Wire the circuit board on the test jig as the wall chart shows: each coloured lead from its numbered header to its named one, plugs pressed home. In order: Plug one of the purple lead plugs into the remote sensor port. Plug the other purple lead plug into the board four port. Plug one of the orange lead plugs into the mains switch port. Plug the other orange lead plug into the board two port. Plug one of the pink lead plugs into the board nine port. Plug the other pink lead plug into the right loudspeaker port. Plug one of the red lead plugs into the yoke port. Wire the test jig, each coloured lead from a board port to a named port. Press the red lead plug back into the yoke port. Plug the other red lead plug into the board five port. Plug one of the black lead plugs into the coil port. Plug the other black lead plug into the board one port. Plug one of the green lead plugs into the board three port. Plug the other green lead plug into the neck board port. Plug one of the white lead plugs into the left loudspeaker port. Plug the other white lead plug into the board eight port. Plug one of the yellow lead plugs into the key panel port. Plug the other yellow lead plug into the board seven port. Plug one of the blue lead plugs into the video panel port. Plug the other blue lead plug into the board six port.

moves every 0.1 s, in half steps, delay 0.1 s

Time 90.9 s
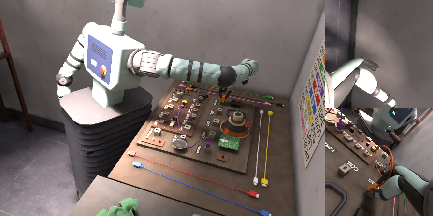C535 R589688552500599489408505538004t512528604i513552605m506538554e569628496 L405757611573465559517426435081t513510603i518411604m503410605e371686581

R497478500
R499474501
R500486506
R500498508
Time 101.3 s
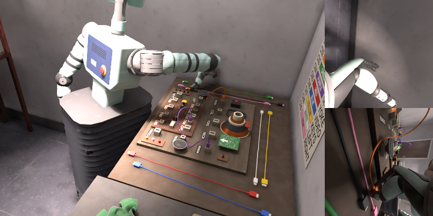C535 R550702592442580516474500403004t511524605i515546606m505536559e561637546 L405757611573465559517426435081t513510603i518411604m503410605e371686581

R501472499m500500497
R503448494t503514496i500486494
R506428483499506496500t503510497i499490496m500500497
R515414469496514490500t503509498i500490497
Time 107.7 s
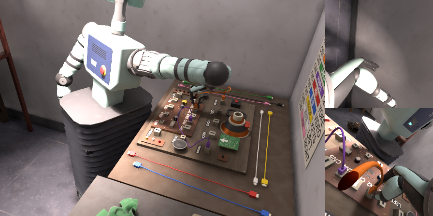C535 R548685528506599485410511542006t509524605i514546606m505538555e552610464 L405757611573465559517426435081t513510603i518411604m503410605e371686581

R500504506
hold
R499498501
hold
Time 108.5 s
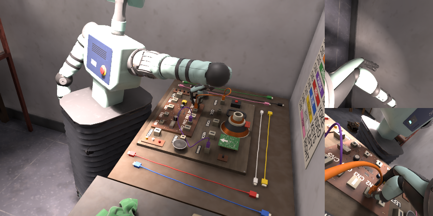C535 R549686529505599485410511542006t509524605i514546606m505538555e553611465 L405757611573465559517426435081t513510603i518411604m503410605e371686581

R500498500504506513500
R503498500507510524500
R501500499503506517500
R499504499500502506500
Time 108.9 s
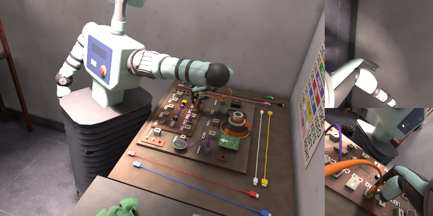C535 R549686529493599488411500546006t509524605i514546606m505538555e553612465 L405757611573465559517426435081t513510603i518411604m503410605e371686581

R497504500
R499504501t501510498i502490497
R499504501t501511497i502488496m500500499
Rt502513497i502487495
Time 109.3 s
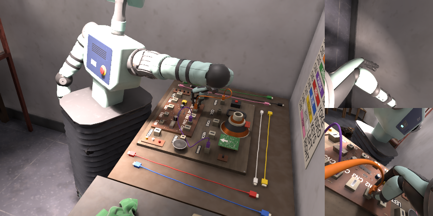C535 R549687529493599488411499546005t509524604i514545606m505538555e554613465 L405757611573465559517426435081t513510603i518411604m503410605e371686581

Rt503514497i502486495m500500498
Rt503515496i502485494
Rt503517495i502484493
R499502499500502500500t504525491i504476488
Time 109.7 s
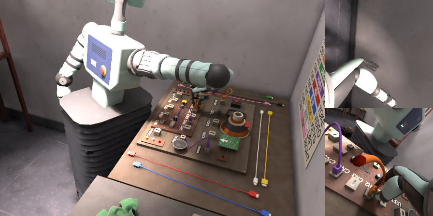C535 R549687529493599488411499546005t508524604i515545606m505538553e554613465 L405757611573465559517426435081t513510603i518411604m503410605e371686581

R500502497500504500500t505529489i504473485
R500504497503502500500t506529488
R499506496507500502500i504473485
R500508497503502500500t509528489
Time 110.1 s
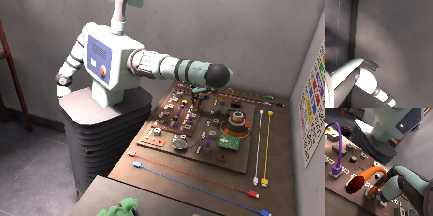C535 R549687529492599490412498548003t505525604i514544606m505538553e553612464 L405757611573465559517426435081t513510603i518411604m503410605e371686581

R499510501496504496500
R500512500494502500500
R504514499496500510500e511506511
R506516497503500514500e510508510
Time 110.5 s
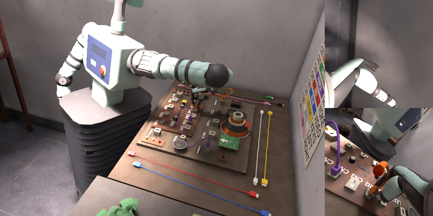C535 R549688529490599488413498550002t504526603i514544606m505538553e554613465 L405757611573465559517426435081t513510603i518411604m503410605e371686581

R506512494508502511500
R502510493508504503500
R497514494504502493500
R497514497497498489500
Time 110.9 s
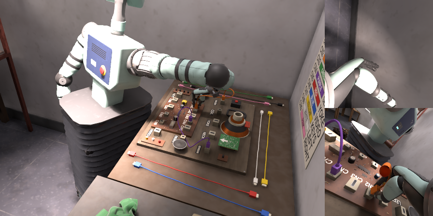C535 R549689529488599493414493551001t501527603i515543606m505538553e553612464 L405757611573465559517426435081t513510603i518411604m503410605e371686581

R497512503492496489500
R500512503492496497500
R504510499496494507500
R506510497501496507500t514527490i505473485
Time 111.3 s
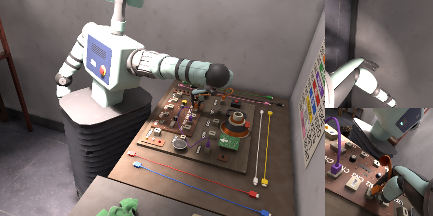C535 R548690529490599488413497549000t501527602i515543605m505538553e555613466 L405757611573465559517426435081t513510603i518411604m503410605e371686581

R503510497503498500500
hold
R503510497501500499500
hold
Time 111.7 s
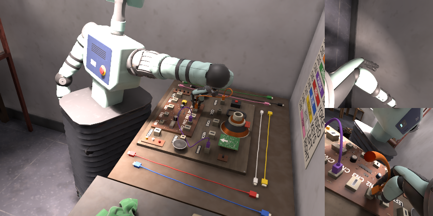C535 R548690529490599489412497548000t500527602i515542605m505538553e554613465 L405757611573465559517426435081t513510603i518411604m503410605e371686581

hold
hold
R504506499
R504502499503498500500
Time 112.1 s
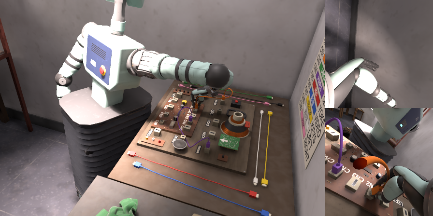C535 R548690529490599489413496548000t500528602i515542605m505538553e554613465 L405757611573465559517426435081t513510603i518411604m503410605e371686581

R504502496511498503500
R506502494520500506500
R506504494521500507500
R504506496517500506500t516528490i505474484
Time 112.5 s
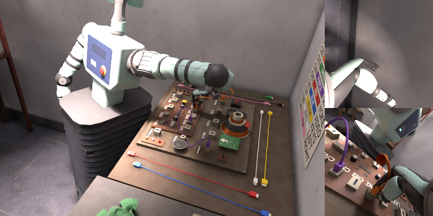C535 R548689528486599501413487547000t499528602i515541605m505538553e552612463 L405757611573465559517426435081t513510603i518411604m503410605e371686581

R504510499
R504512501499500501500
R503512503499500499500
R504512501503498494500
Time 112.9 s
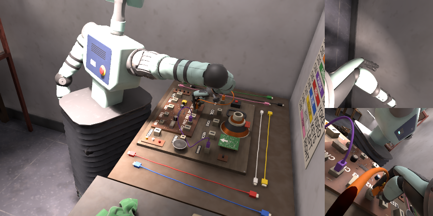C535 R548690528485599504413485547000t497530601i515538604m505538552e552612463 L404757611573465559517426435081t513510603i518411604m503410605e371686581

R504512501506498494500
R506512500509500497500
R506512500504500501500
R506512503496498504500
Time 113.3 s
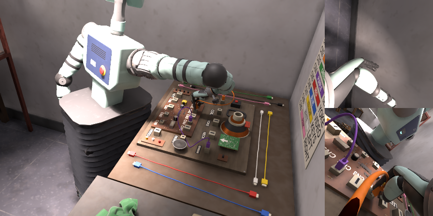C535 R548690528487599508413485546000t495532600i515537603m505538553e551611462 L404757611573465559517426435081t513510603i518411604m503410605e371686581

hold
hold
hold
R501508501t519521494i503481489
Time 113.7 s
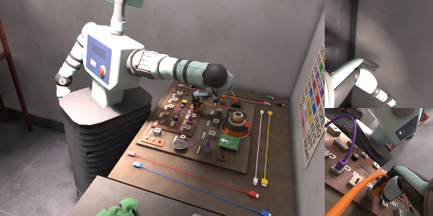C535 R548690528486599505413485546000t495532600i515537603m505538553e552612462 L404757611573465559517426435081t513510603i518411604m503410605e371686581

R501504501t518515497i502486493
R500500500t518511499i501490495
Rt518511500i501491496
R499498501t518509501i501493497
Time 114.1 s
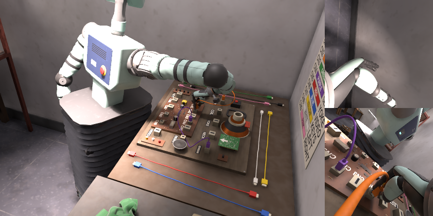C535 R549690528486599505413485546000t495531601i516538604m505538553e551611462 L405757611573465559517426435081t513510603i518411604m503410605e371686581

R497498500t517508501i500494497
R497496500t516508501i499494498
R497492500i498494497m500500501
R497488500t514508500m500500502
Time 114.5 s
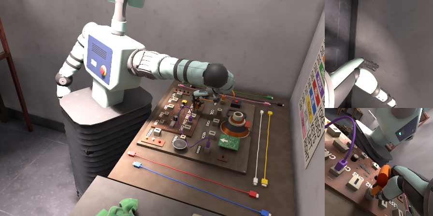C535 R548689528485599505413485546000t499527603i516542605m505538553e551611462 L405757611573465559517426435081t513510603i518411604m503410605e371686581

R499486501i500493497m500499503
hold
Rm500500502
hold
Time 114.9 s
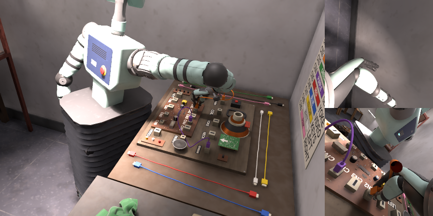C535 R548687528486599505413485546003t503523605i515541605m505537556e550610462 L405757611573465559517426435081t513510603i518411604m503410605e371686581

hold
Rm500500501
Rt510515498i501492497
Ri501491497
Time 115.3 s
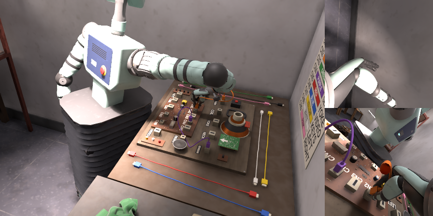C535 R548687528485599505413485546004t504522605i515541605m505537557e551610462 L405757611573465559517426435081t513510603i518411604m503410605e371686581

R499496499t510516497m500500499
R499492499t509516497
R497492500m500500498
hold
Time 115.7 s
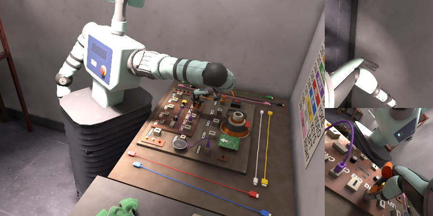C535 R548687527485599505413485546004t505523605i516543606m505537556e550610461 L405757611573465559517426435081t513510603i518411604m503410605e371686581

R499496501
hold
hold
R497480500
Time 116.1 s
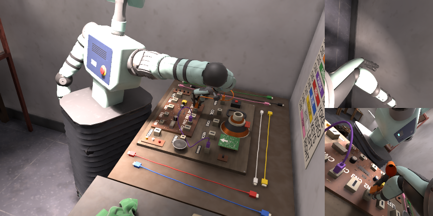C535 R548687528485599505413485546004t505523605i516543606m505537555e550610461 L405757611573465559517426435081t513510603i518411604m503410605e371686581

R497458500
R497430503501498499500
R497404511504494499500i500489496
R498392521507484496500t509517497i501487495m500500499
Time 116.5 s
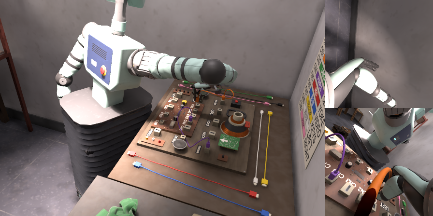C535 R548672529486599507412485544004t505523605i515543606m505537555e546604459 L405757611573465559517426435081t513510603i518411604m503410605e371686581

R498396533510472493500t509519496i501486494m500501498
R496418551516458493500t509520495i500485493
R499446568523448492500t509519495i498484493
R503490575524446493500t510520494i500482491
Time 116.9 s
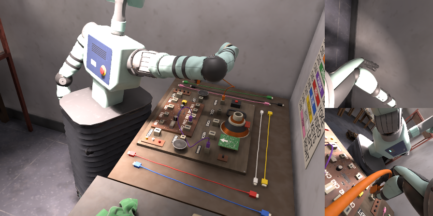C535 R549655539490598515402488514003t503526605i515544606m505538553e552606465 L405757611573465559517426435081t513510603i518411604m503410605e371686581

R502530576526446495500e563542581
R500558572525448498500
R499572568524450499500i503482492
R500570569525450500500
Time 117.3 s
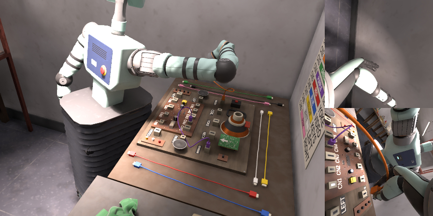C535 R549666556482595527404490472003t503525605i514543605m505538553e565617483 L405757611573466559517426435081t513510603i518411604m503410605e371686581

R503560572527448505500
R503544578527444507500
R503528581527440510500
R502528582527440513500
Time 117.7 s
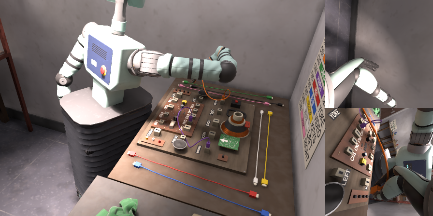C535 R550677573462586534426494433003t503525605i515543606m505538553e570627507 L405757611573466559517426435081t513510603i518411604m503410605e371686581

R503536581524442516500
R505550576520444517500
R505560568518446516500
R501560547514460512500
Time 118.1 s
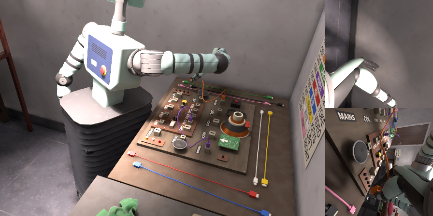C535 R550687589437574524462498407003t503525605i515543606m505538553e566631536 L405757611573466559517426435081t513510603i518411604m503410605e371686581

R500554525507476507500
R501536510504488501500
R501518501
R500506497501500499500t510519495i502484493
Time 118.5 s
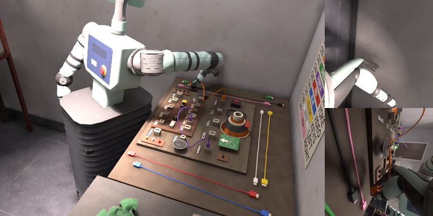C535 R550696593432571519474500404003t503525605i515543606m505538553e561635546 L405757611573465559517425435081t513510603i518411604m503410605e371686581

Rt510515497i501488495
Rt510514498i501489496
Rm500499501
hold
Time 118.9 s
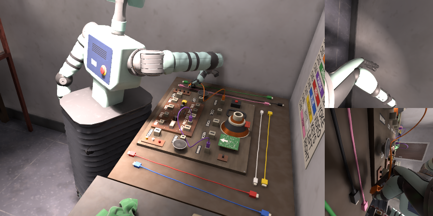C535 R550696593432571519473500404005t505523605i514544606m505538553e561635546 L405757611573465559517426435081t513510603i518411604m503410605e371686581

hold
R500498497
hold
hold
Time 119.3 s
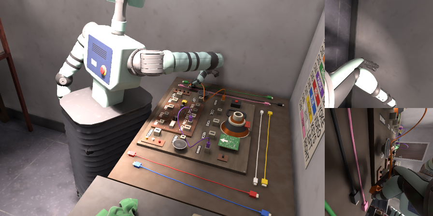C535 R550696593432571519473500404005t506523606i514544606m505537554e561635546 L405757611573465559517426435081t513510603i518411604m503410605e371686581

hold
R494506497
R490516498
R494516497
R501512496
